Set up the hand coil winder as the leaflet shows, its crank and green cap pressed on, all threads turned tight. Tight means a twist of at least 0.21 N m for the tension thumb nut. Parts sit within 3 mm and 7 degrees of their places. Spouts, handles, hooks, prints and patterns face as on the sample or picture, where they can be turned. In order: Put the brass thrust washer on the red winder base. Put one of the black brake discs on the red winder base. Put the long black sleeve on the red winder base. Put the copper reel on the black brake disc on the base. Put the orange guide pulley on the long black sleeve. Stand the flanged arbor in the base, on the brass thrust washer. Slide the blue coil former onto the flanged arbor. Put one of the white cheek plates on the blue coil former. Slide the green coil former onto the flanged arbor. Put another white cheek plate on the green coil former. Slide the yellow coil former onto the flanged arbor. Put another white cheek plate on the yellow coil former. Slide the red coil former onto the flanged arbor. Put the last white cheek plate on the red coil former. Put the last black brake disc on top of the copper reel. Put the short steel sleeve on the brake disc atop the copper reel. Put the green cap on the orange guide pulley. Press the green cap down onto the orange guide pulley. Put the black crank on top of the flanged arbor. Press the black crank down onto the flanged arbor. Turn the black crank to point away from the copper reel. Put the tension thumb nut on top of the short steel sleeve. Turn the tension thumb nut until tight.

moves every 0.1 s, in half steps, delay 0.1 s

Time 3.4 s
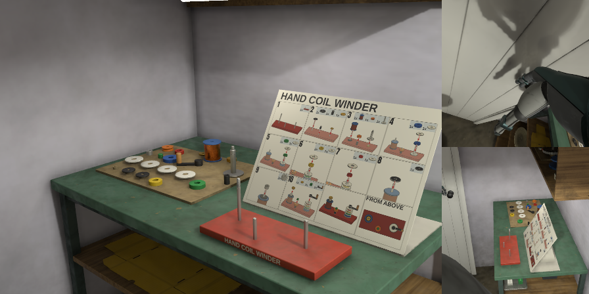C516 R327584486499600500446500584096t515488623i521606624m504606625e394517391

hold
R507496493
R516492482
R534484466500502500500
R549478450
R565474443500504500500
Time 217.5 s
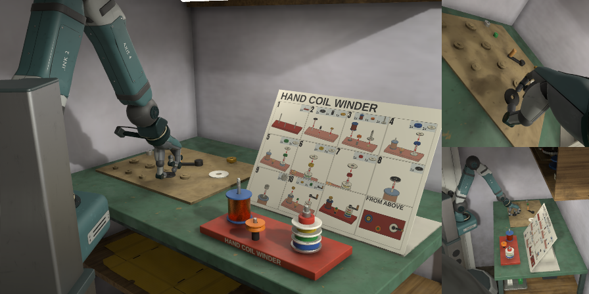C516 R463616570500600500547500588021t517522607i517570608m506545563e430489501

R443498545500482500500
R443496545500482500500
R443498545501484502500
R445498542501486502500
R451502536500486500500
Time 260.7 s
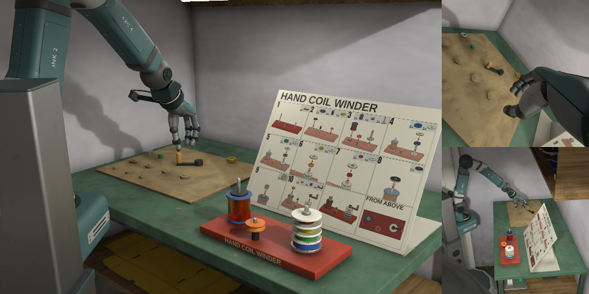C516 R473595576500600500552500585033t515523625i524571625m506571626e426485490

R447516598502480499500
R447516598503482501500
R447516598503484501500
R447516598502484499500
R449516598500484500500
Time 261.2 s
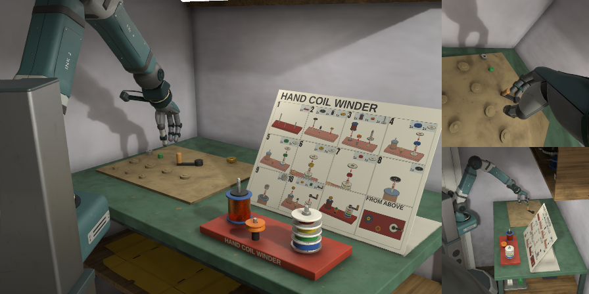C516 R460598602500600500536500593033t515523625i524571625m506571626e428491507

R449516598500484500500
R448518596502486499500
R450518595503488501500
R452520594501488502500
R454526587500490500500
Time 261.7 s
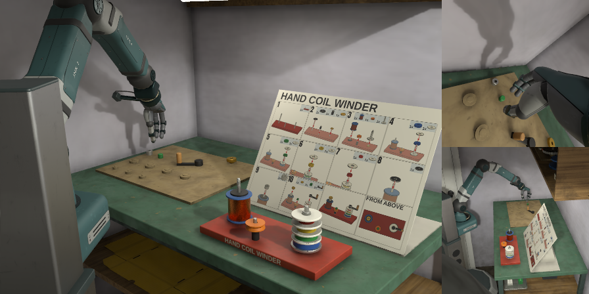C516 R447603628500600499523501597033t515523625i524571625m506571626e427502525

R460534575502492499500
R474534549502494499500
R485532524
R494518508
R499506503
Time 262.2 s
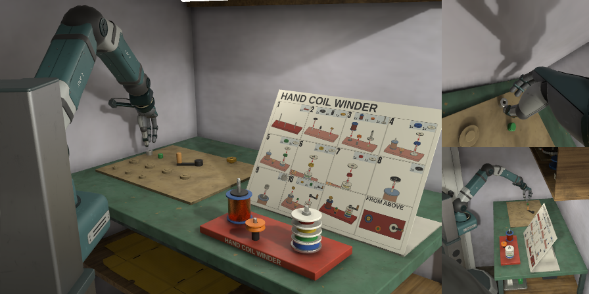C516 R439611642500600499517501599033t515523625i524571625m506571626e425514537

hold
hold
R499516498
R497532499t500506500i500496500m500494500
R498536501
R500530500i500496500m500494500
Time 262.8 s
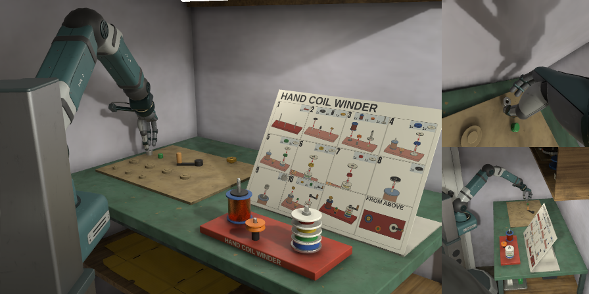C516 R439615642500600500517500599031t515524625i524570625m506570626e425516539

R500518500t500505500i500496500m500494500
Rt500504500i500496500m500494500
Rt500504500i500496500m500494500
Rt500499499i500496500m500500499
R499500498500500500500i500496500
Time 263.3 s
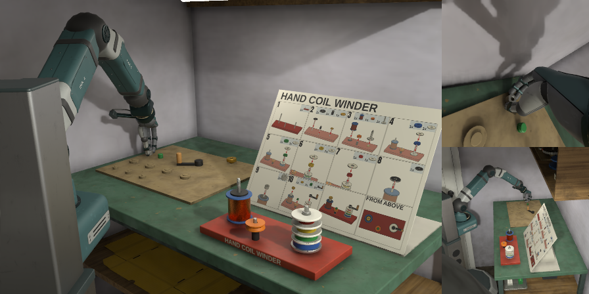C516 R439619642500600500517500599017t515530625i524563625m506561626e425518540

Ri500495500
Rt500505499i500500499m500497499
Rt501512498i499498499m500494499
hold
Ri499496499m500495498
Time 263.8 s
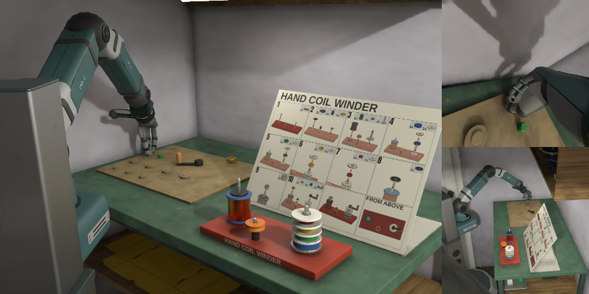C516 R439619642500600500517500599015t515531624i524561625m507561625e425518540

R502498499t500510497m499494497
R502484499
R504468494
R514456472500504500500
R526452447500506500500
